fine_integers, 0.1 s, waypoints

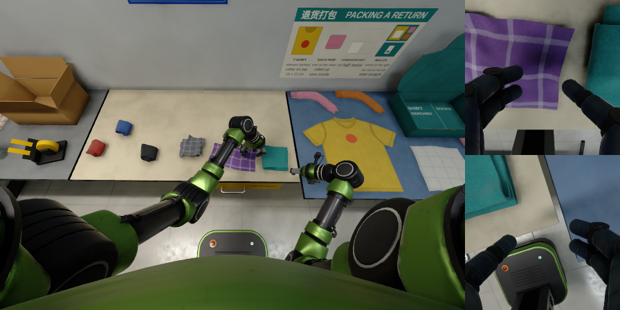R 402 -311 890, 28 0 -96, -26 -96 -8, 55, tips 0 -36 145, 12 36 147, -12 36 147. L 530 -96 854, 2 3 -100, -15 -99 -4, 41, tips 0 29 145, 12 -28 146, -12 -29 146. Base. Head 0 62. Camera 97 -1 1665, 47 0 -88, 0 -100 0
40228,-31142,89035,-30447,4134,-4296,5516,0,-3638,14507,1152,3588,14696,-1151,3587,14672,52997,-9636,85435,-30972,2267,-220,4091,0,2949,14503,1152,-2827,14616,-1151,-2878,14632,0,0,0,1,10836

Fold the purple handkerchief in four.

40230,-31111,89051,-30513,4107,-4189,5582,0,-3620,14507,1151,3565,14604,-1152,3552,14668,52539,-9402,85245,-30770,2838,-81,4185,0,3028,14516,1151,-2842,14603,-1151,-2959,14648,-47,73,0,28,10831
